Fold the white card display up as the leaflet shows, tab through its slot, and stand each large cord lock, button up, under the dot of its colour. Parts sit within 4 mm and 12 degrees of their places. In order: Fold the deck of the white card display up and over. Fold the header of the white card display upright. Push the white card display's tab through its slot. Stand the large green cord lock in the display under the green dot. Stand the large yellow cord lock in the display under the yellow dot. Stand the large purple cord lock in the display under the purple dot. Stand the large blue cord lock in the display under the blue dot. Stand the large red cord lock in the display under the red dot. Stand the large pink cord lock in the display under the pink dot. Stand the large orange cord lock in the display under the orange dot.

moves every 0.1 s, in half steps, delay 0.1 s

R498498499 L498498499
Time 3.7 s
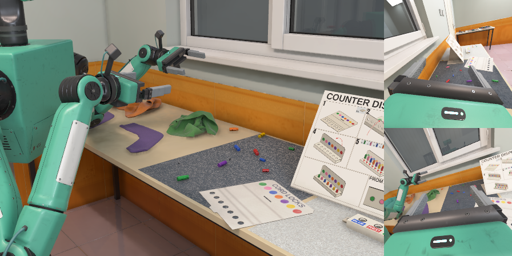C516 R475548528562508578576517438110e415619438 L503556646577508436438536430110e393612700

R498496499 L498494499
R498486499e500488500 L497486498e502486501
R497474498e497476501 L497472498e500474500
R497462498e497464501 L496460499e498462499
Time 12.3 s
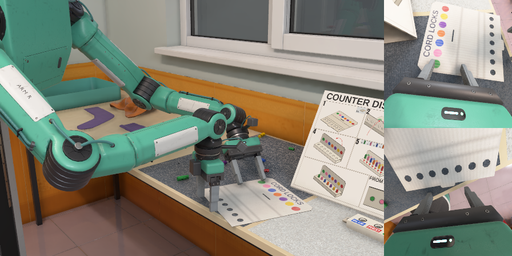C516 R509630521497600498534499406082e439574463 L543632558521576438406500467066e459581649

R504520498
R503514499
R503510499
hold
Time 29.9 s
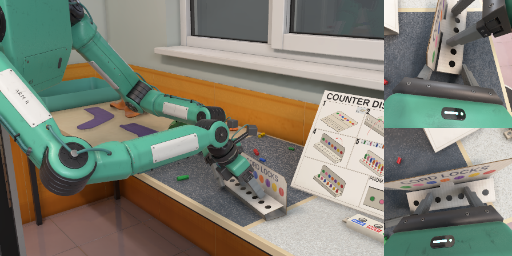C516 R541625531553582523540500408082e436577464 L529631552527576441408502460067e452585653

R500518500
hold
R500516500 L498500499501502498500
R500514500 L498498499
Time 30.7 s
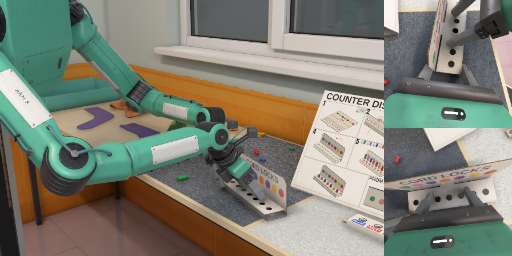C516 R541626531553582523540500409082e436578465 L529631552528577442408503460066e452585652

R498496499
R497490498 L498498499500500500508
hold
L497498501501500498508
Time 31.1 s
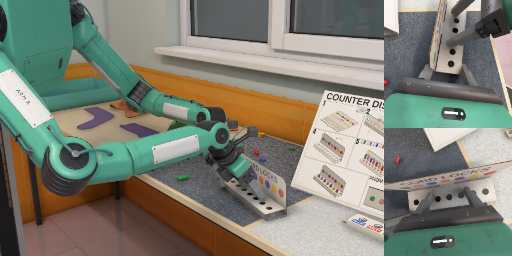C516 R541625531552582523540500408082e436578464 L529631552528577442408503460065e452585653

R497498501
L498498499500500500508
hold
L498498499500500500508
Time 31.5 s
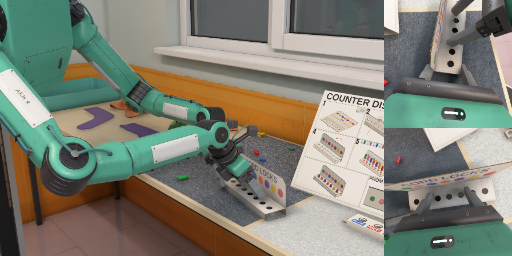C516 R541625531552582523540500408082e436577464 L529631552528577442408503460063e452585653

hold
L497498501498500499508
R500496500 L500498500500500500492
R502494501 L502498501499500502500
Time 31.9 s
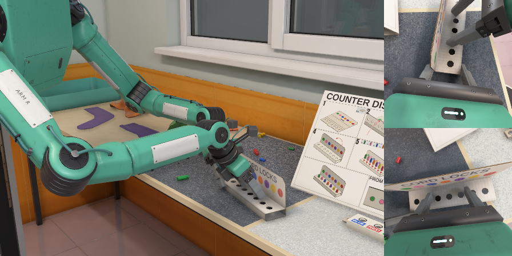C516 R541625531552582523540500408082e436577464 L529631552528576442408503460060e452585653

R500490500
R494488498 L502498501499500502500
R491488496 L500498500
L498500499
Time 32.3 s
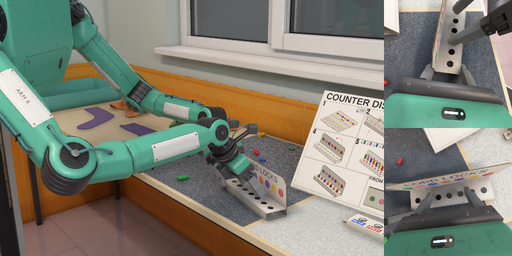C516 R540623531552582523540500408082e436577464 L530631552527577442408502460060e452585653

L498500499500500500520
hold
hold
hold
